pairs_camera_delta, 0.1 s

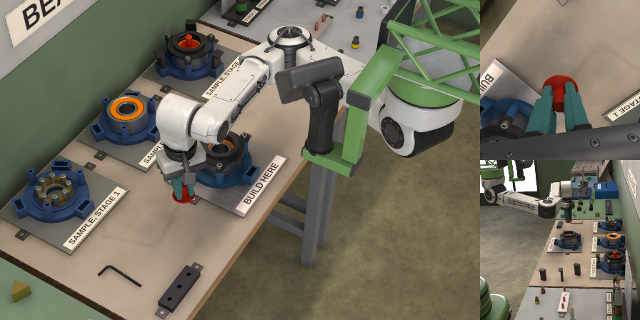R -123 65 1655, -1 68 73, -90 31 -30, 17. Base. Camera 1364, 0 -68 -73

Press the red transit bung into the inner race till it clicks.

position x=+22 y=-44 z=+25 rotation rx=+0.1 ry=+0.2 rz=-0.2 grip=-8
